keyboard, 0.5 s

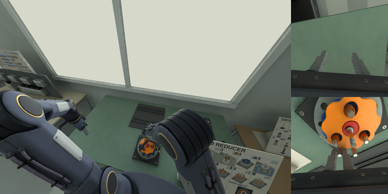R 71 683 314, 22 95 21, -71 0 71, 13. L -404 580 337, 0 100 0, -87 0 49, 60. Base. Camera 761, 0 65 76, 100 0 0

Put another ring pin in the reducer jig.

R> r12 z8
